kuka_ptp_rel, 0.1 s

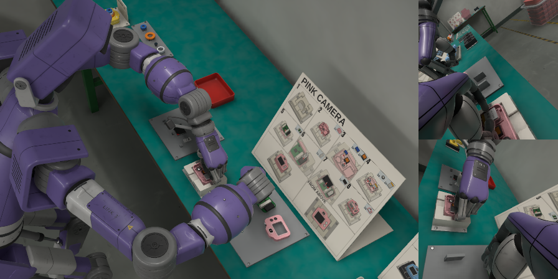R joints 104 73 -73 92 111 -62 -47, 521 -324 80, 0 1 -100, 53 85 1, 0, tips 21 44 80, 17 48 125, 6 44 75, -10 40 66. L joints 113 4 -92 80 91 -48 -16, 480 -195 38, 1 -4 -100, -4 100 -4, 7, tips 18 -30 107, 18 -61 108, 7 -43 70, -10 -40 63. Torso joints 343. Base. Camera -6 -1117 1437, 30 57 -76, 89 -46 0

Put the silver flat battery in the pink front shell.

L: GRIP(3.7)
